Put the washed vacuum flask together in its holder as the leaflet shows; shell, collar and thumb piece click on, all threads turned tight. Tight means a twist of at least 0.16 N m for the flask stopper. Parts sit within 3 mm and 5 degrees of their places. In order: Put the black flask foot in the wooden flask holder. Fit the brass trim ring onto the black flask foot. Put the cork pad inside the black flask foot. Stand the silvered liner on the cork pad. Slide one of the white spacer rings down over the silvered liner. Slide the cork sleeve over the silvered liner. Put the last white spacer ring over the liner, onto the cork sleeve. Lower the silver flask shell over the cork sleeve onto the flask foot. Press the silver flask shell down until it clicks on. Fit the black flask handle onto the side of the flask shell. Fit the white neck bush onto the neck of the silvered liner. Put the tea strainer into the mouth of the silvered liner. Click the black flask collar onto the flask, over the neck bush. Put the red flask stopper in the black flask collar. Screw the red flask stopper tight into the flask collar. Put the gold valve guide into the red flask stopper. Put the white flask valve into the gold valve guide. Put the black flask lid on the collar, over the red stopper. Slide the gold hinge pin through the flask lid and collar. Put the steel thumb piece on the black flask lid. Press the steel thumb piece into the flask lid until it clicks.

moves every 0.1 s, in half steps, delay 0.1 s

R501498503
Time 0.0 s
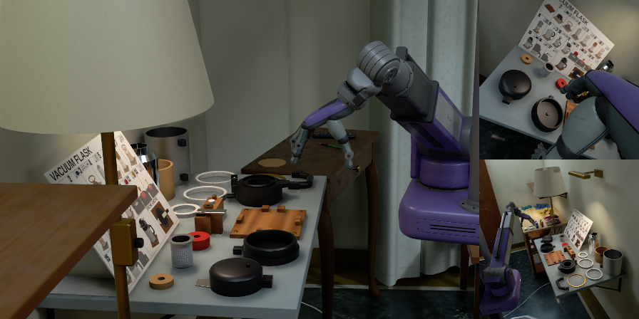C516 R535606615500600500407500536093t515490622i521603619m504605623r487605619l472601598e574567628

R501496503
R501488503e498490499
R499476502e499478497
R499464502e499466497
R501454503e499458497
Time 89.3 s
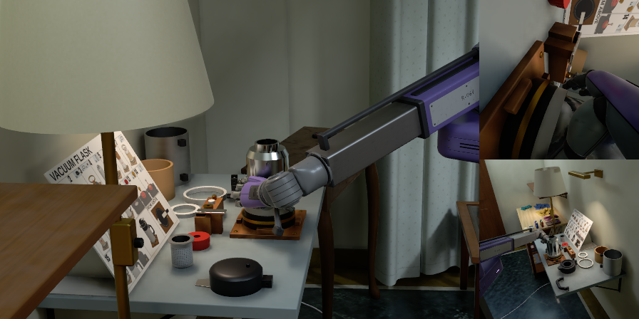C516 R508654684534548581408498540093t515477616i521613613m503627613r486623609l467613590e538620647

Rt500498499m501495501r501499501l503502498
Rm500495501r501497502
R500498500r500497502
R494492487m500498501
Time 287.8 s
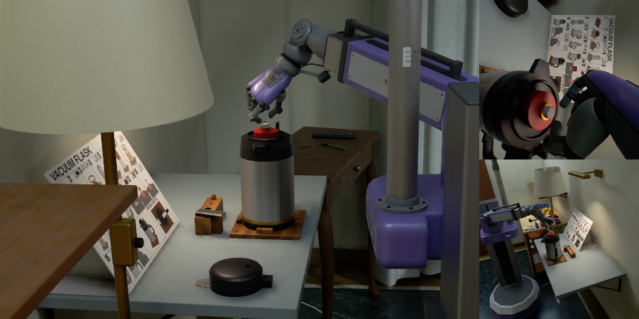C516 R509599690485585550422521441009t518528604i518567605m506536586r492531576l482532568e551553663

R503462499
R503474499
R503486499
hold
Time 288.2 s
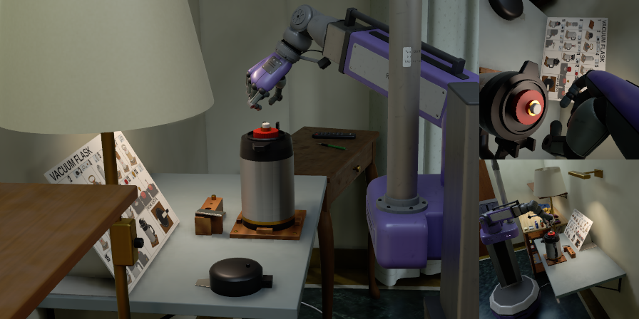C516 R509593690485585550422521441009t518528604i518567605m506536587r492532578l482533569e550549663

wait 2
Rt500499502i499503501m500501501
Rt501489512i499516505m499507510r499502507l500500501
Rt501469518i499537506m498538527r497521527l498506515
Rt499449509i500549499m497573524r494563537l491539533
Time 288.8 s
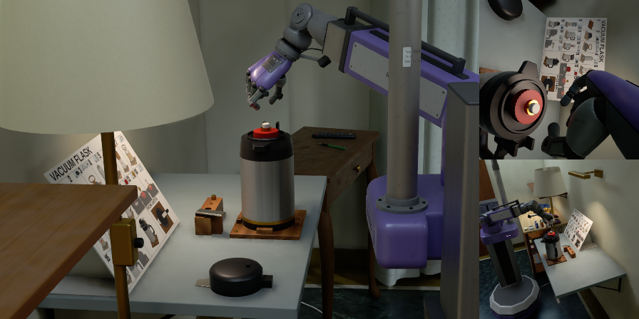C516 R509592690485585550422521441020t519523611i517576608m506540592r491532581l482533570e550549663

Rt496446491i503543491m499579508r495584521l487574521
R501498498i505530487m500558494r499576499l488580496
Ri504515491m501528491l494557477
Rm500514493r502517491l500522483
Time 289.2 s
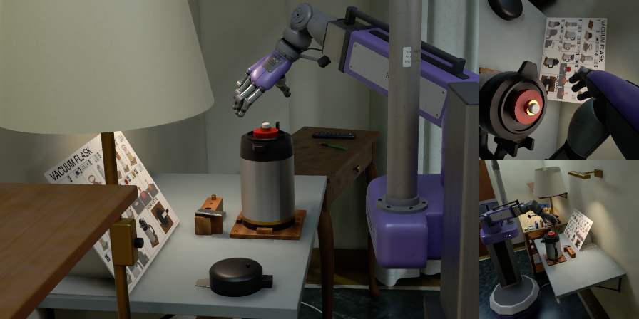C516 R509592690485585550422521441093t515468611i520627601m504622608r486618609l468609593e550549663

Rt500497496r501510493l501508490
Rl500504495
R498490499499508502500t500502500i500496503m500495504r500498503l501498503
R492476495497524505500t500507504i500493507m500491508r500491508l502494508
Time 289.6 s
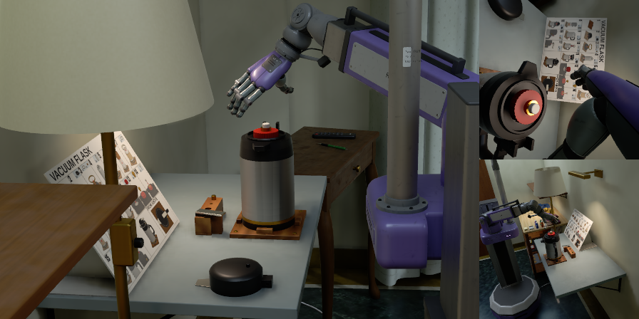C516 R509592690485585550421521442093t515463605i521631599m504632603r488632600l468623578e550549663

R474482486495538508500t500509507i500490509m500488510r500488510l503491510
R452510474492546512500t500509508i500490508m500496504r500495504l501497504
R433534467491550513500t500504505i500495504m500496504r500496503l501497503
R425544462491554513500t500502503i500497503
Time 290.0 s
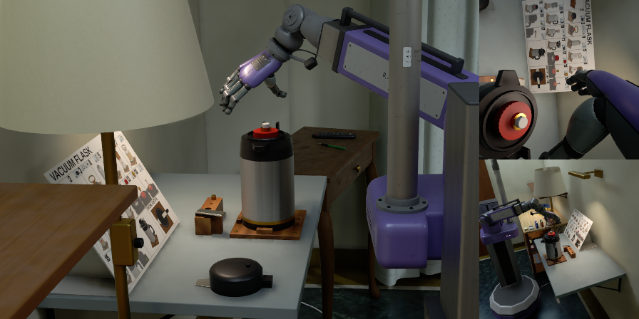C516 R502592686494587549407513465093t515472613i521620608m504621612r488621609l471616587e547548657

R423544461493556515500t500503502i500501500m500499500
R426546460493554515500t500505502i500498501m500498500
R430546458492554516500t500501500i500499500m500499500
R436544455492554516500t500500499i500497501
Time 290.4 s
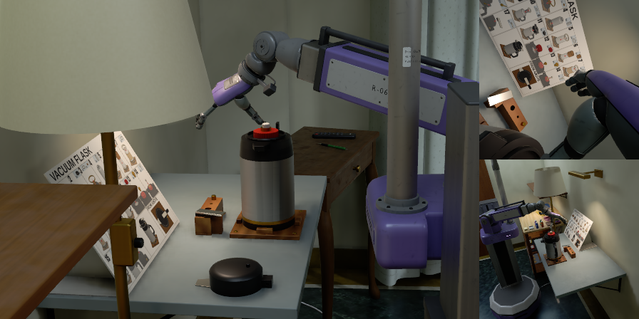C516 R487602679505590544400504503093t515477616i521618610m504619613r488619611l471614588e533558645

R444544450490554515500t500502501i500497502m500498501
R453546444491554513500t500499499i500501500m500500501
R464546437491554513500t500499500i500501500
R476546430493554515500m500501500
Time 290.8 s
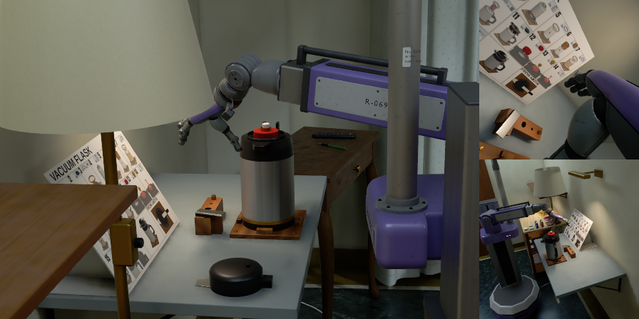C516 R476612668511593535409496541093t515477616i521617611m504618614r488619611l471614588e520566632

R489544424491554513500
R501544417490554515500
R515544410489554514500
R527542406490552512500
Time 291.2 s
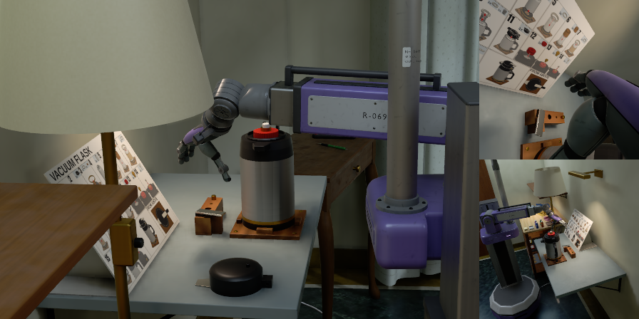C516 R474621651513596524432491573093t515475615i521617611m504619614r488619611l471614588e513574615

R535542401491552511500
R537544400490552512500
R538544399490552512500
R538544399488552511500
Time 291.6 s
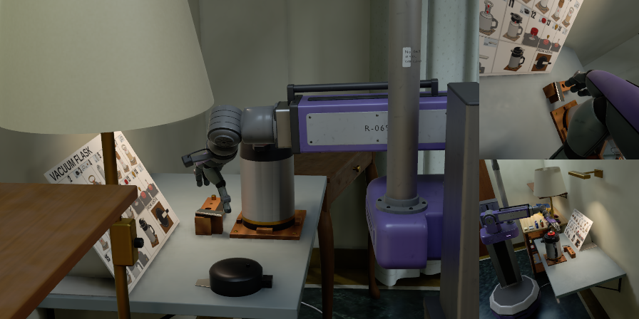C516 R480630631511598514464491593093t515475615i521617611m504619614r488619611l471614588e513581597

R537546400488552511500
R535550408488552511500
R527556432489550510500
R516566463489548510500
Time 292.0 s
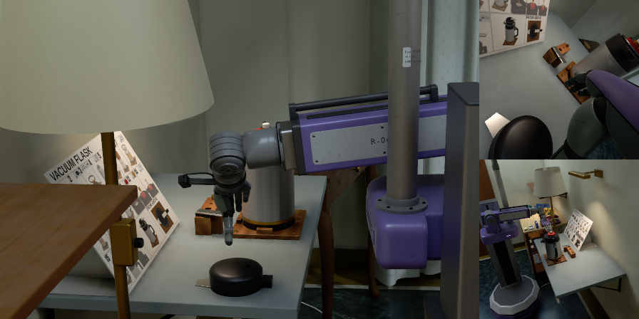C516 R487640611504600505501495600093t515475615i521617611m504619614r488619611l471614588e514588582

R508568488490538508500
R503558499492524505500
R503540499494512501500
R503518499
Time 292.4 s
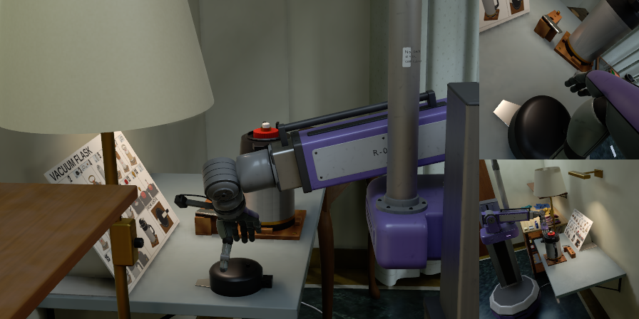C516 R488654608500600499525501597093t515475615i521617611m504619614r488619611l471614588e510598580

hold
R502498501500500500500
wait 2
R502510504
R502522504
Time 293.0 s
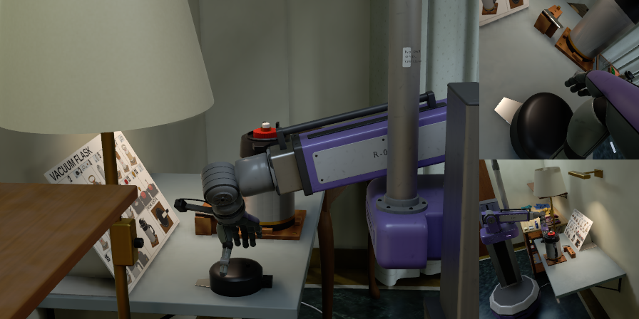C516 R488655608500600499525501597093t515475615i521617611m504619614r488619611l471614588e510599580

R502526504
R502524501
R502520501
R502518501
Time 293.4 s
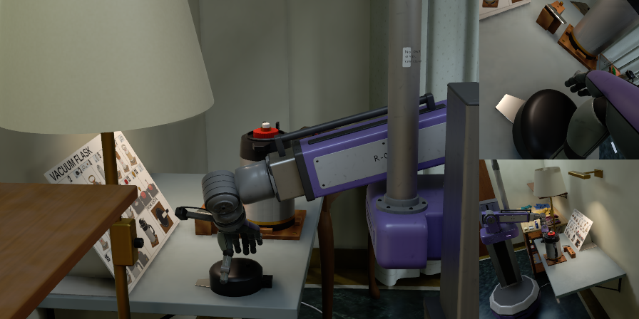C516 R488660608500600499525501597093t515475615i521617611m504619614r488619611l471614588e509603581

R502510501
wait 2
Rt500502500i500498501m500498501r500499501l500499501
Rt500506502i500495504m500495504r500495503l500496503
Rl500496503
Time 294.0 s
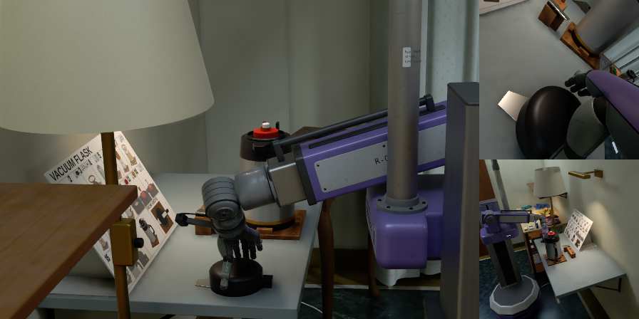C516 R488662608500600499525501597093t515476615i521617611m504619614r488619611l471614589e509605581

Rt500505502i500495504m500495504r500495503l500496503
Ri500493503m500494503r500497503l500496503
Ri500492504m500493503r500497502l500494505
Rt500501501i500493504m500494503r500496503l500494505
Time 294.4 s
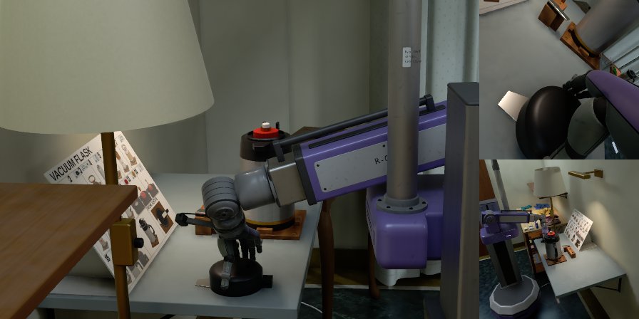C516 R488662608500600499525501597093t515482618i521609616m504611620r488613615l471608593e509605581

Rt500502501i500497502m500495503r500494503l500495504
Rt501500500i500501499m500496502l500496503
Rt500499499i500501499m500495501r500494502l500496502
Rt500502501i500496502m500499500r500494501l501496502
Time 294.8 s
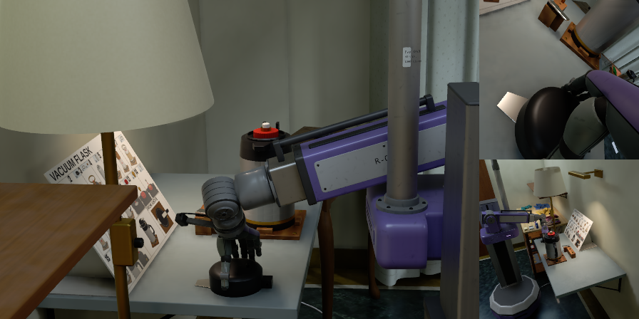C516 R488662608500600499525501597093t515482618i521607617m504606623r488607618l471602598e509605580

Rt499510503i500492503m500498500r499493501l501497502
Rt500517504i500490503m500497500
Rt500517504i500490503m500495501r500497501l500499501
Rt499514502m500494501r501495501
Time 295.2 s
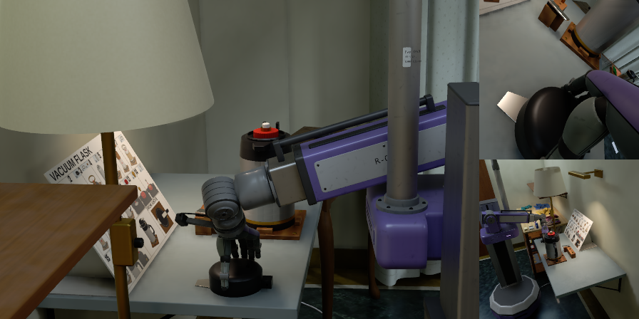C516 R488662608500600499525501597093t516485620i521606618m504606622r487603619l472599600e509605580

Rt497512502i499488504m500492502
hold
hold
hold
R495488511500496500500t496512501m501493501r501494502
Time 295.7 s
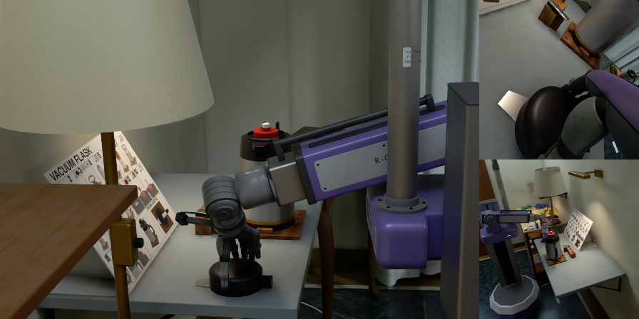C516 R488662608500600498525502597093t516486620i521607618m504606623r487603619l472598600e509605581

R487474525500492500500
R472460551500486500500
R459454571502482501500
R452452583502478501500t495511501i499489503r501495501
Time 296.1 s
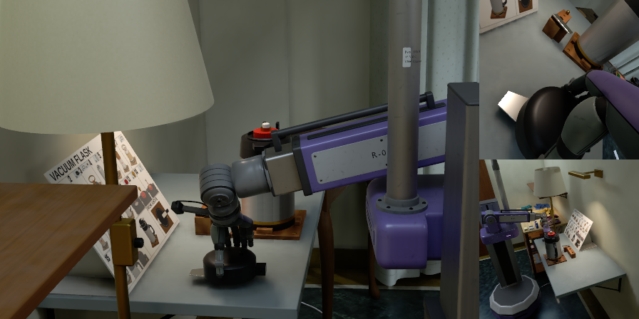C516 R484656615500600498518502598093t516486620i521606618m504606623r487603619l472598600e508601585

R449452588502476501500
R449452588502476501500
R447450590502476501500
R449450588502476501500t496510501i499488504m500492502r502493502
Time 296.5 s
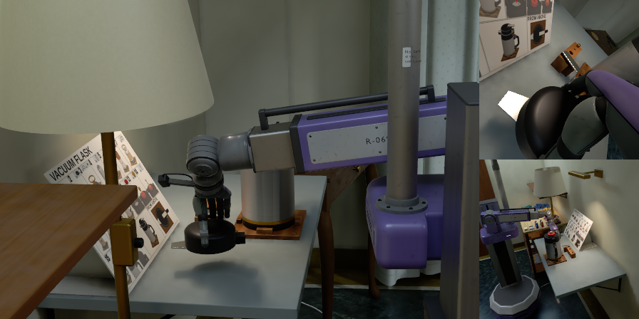C516 R473647633501600498502502600093t515486620i521606618m504607622r487603619l472598600e502594599

R449450588502474501500
R450450589501474503500
R452448590501474503500
R456444591501474503500m501493501r501495501
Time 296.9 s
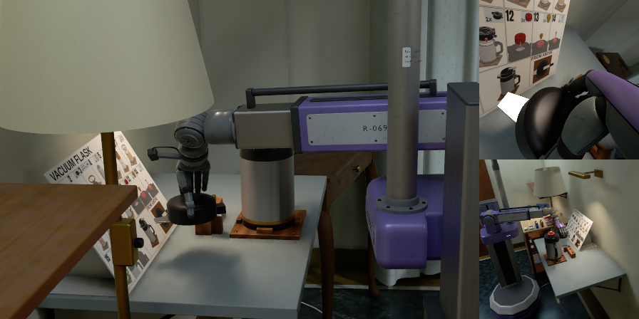C516 R462637651501600498484502599093t514485620i522606618m504606623r488603619l472598600e495586615

R463440588502472501500
R478434586502468501500
R496428585502464501500
R518424576501462503500
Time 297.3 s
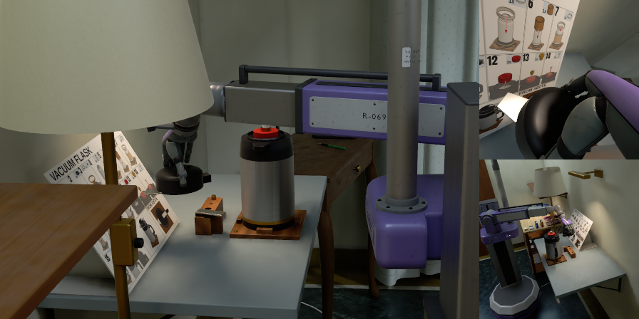C516 R456624669501600499463502593093t514485620i522606618m504606623r488603619l472598600e491576632

R537424564499462502500
R559424549500464500500
R572426539502464501500
R584430525502466501500
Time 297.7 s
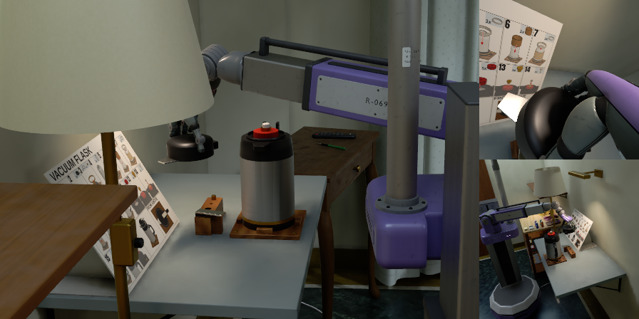C516 R466607682501600499437502578093t514485620i522606618m504606623r488603619l472598600e507560649

R591434518500468500500t497510501m500493501r501494502
R595438511500470500500
R597440507500470500500
R598440506498470499500
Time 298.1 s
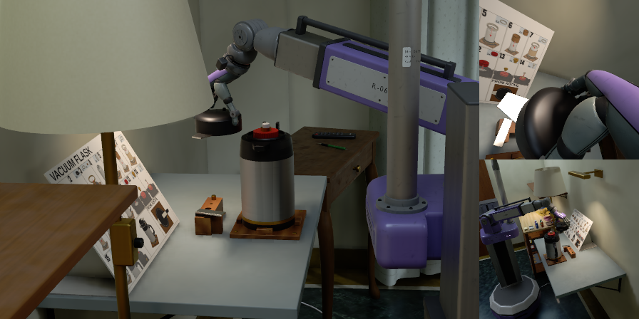C516 R482596685501600500423501564093t514485620i522605618m504605623r488603619l472598600e522552654

R598440506498470499500
R596444506498470499500t498511501r501495501
R590454508498470499500
R563494505498472499500
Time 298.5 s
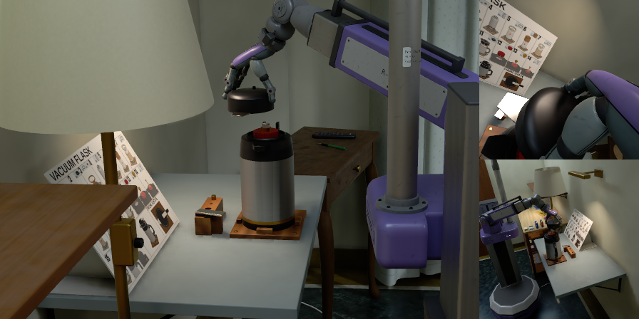C516 R502584686501600500411501546093t514485620i522605618m504605623r488603619l472598600e542543658

R537536502498474499500
R516556501498480499500
R506550502498488499500
R503542499
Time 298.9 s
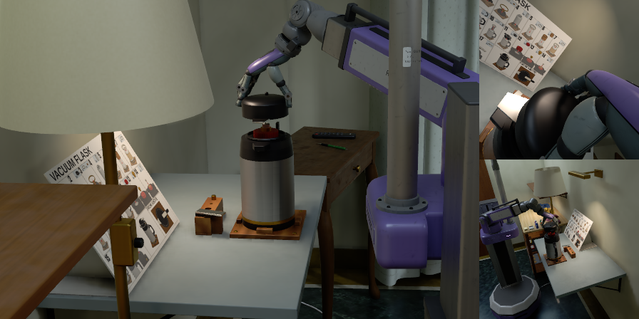C516 R509591687501600499405501530093t514485620i522605618m504605623r488602619l472598600e550547662

R501534498
R501518498
hold
Rt499511502i498489503
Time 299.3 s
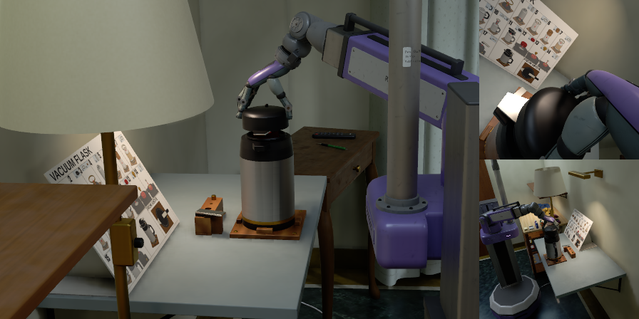C516 R509597687501600499404501529093t514485620i522605618m504605623r488602619l472598600e550552663

hold
hold
R504502498502502501500
R504506498501504503500
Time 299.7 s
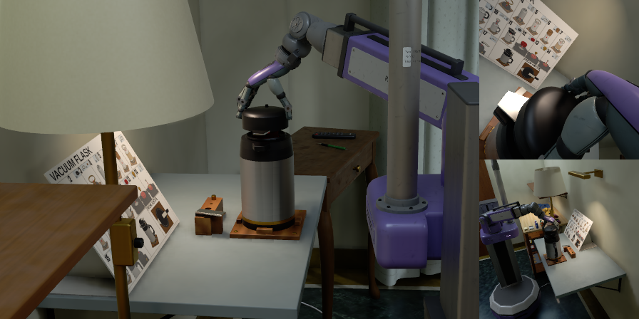C516 R509597687501600499404501529093t516485620i521606618m504606623r488602619l472598600e550552663

R502508497
R501506498499502502500
R503506499t496510501r502494501
R503504499
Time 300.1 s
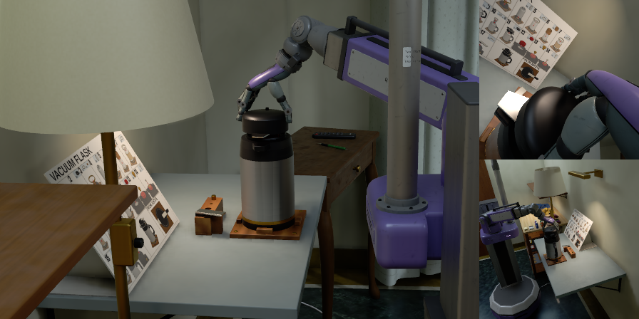C516 R509599687500600499405500531093t516485620i521606618m504606623r488602619l472598600e551554662

R503502499
hold
hold
hold
R501508498
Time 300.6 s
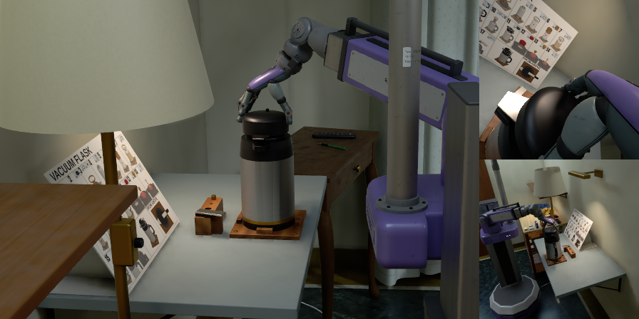C516 R509600687500600499405500531093t516485620i521606618m504606623r488602619l472598600e551555662

R501516498
R503516499
R503510499
R503504499
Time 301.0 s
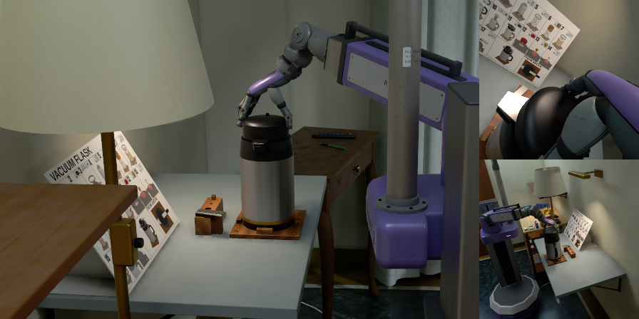C516 R509603687500600499405500531093t515485620i521606618m504606623r488602619l472598600e551557662

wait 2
R503500499
R503500499500498500500
R503500499500494500500
R503500499502492501500
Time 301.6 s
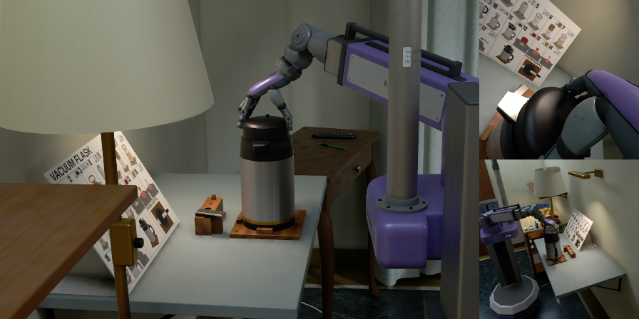C516 R509603687500600499405501530093t516485620i521606618m504605623r488602619l472598600e551558662

R503500499502490501500t495511501i499489503m501493501r501493502
R503500499499490502500
R503500499499490502500
R503500499499490502500r502495501
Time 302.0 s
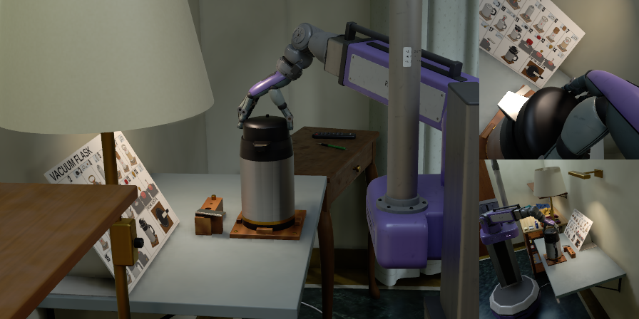C516 R509603687500600499403500524093t516485620i521605618m504605623r488602619l472598600e551558664

hold
hold
Rt492511501i500489503
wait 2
R502500497502494501500t491512501
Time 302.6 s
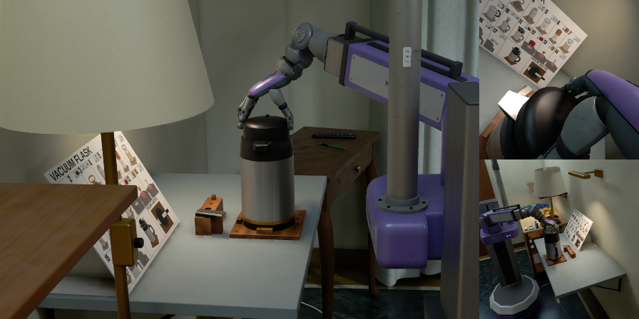C516 R509603687500600498402500522093t518485620i521605618m504605623r488602619l472598600e551558665

R502500497502492501500
hold
hold
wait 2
R501500498500500500500
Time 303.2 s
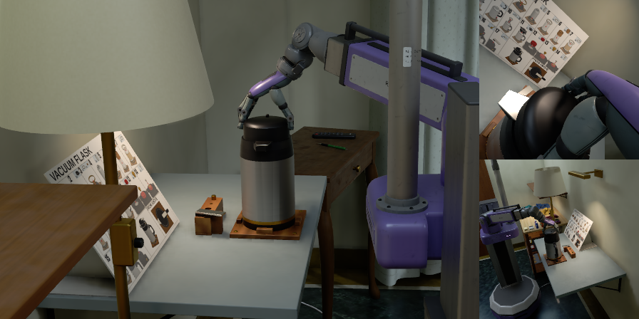C516 R509603687500600499402500520093t518485620i521605618m504605623r488602619l472598600e551558665

R500500500500502500500t490512501i501490503m502493501
R500500500499504502500
R500500500501504503500
hold
